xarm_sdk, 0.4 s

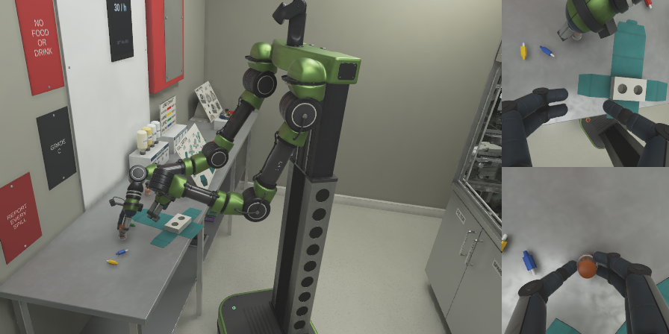R 683 -51 892, 34 3 -94, 8 -100 0, 22, tips 0 -19 145, 12 20 146, -12 21 147. L 535 33 1008, 22 -27 -94, -61 -79 9, 45, tips 0 32 129, 12 -30 131, -12 -30 131. Base. Camera 578 1271 1780, -28 -87 -41, -96 28 7
right.set_servo_cartesian([683.2, -50.7, 892.5, 179.9, -20.1, 4.6])
right.set_gripper_position(149)
right.move_thumb(0.0, -19.1, 145.0)
right.move_index(11.5, 19.6, 146.5)
right.move_middle(-11.5, 20.6, 146.5)
left.set_servo_cartesian([535.0, 33.5, 1007.7, 174.4, -19.6, -35.6])
left.set_gripper_position(301)
left.move_thumb(0.0, 31.6, 129.4)
left.move_index(11.5, -30.1, 130.5)
left.move_middle(-11.5, -30.1, 130.5)
base.move(0.0, 0.0, 0.0)

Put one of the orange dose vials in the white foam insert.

right.set_servo_cartesian([682.1, -50.6, 902.9, 179.9, -20.1, 4.6])
right.set_gripper_position(48)
right.move_thumb(0.0, -10.9, 142.0)
right.move_index(11.5, 14.0, 144.9)
right.move_middle(-11.5, 12.4, 144.8)
left.set_servo_cartesian([534.9, 33.4, 1007.7, 174.4, -19.6, -35.6])
left.set_gripper_position(303)
left.move_thumb(0.0, 31.6, 129.3)
left.move_index(11.5, -30.2, 130.4)
left.move_middle(-11.5, -30.2, 130.4)
base.move(0.1, 0.1, 0.0)
